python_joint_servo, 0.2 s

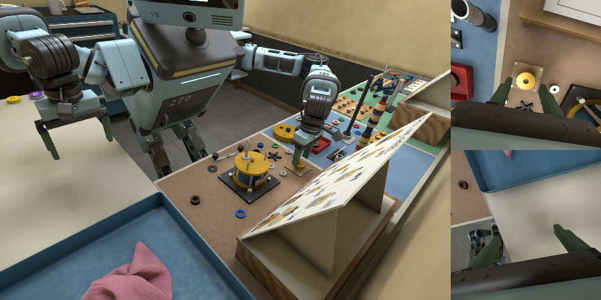R joints 68 128 -22 131 124 -82 20, 295 -439 211, 0 0 -100, 0 -100 0, 110. L joints 126 32 -93 92 -89 87 -120, 559 153 48, -1 0 -100, 0 -100 0, 55. Torso joints 291. Base. Camera 862 -513 577, -57 55 -61, 66 75 6
right.servo_j([1.186, 2.229, -0.387, 2.285, 2.168, -1.436, 0.355])
right.gripper.move(0.110)
left.servo_j([2.191, 0.560, -1.631, 1.606, -1.550, 1.526, -2.096])
left.gripper.move(0.055)
torso.move(0.291)
base.move(0.000, 0.000, 0.000)

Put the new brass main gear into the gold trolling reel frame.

left.servo_j([2.188, 0.560, -1.631, 1.605, -1.555, 1.520, -2.097])
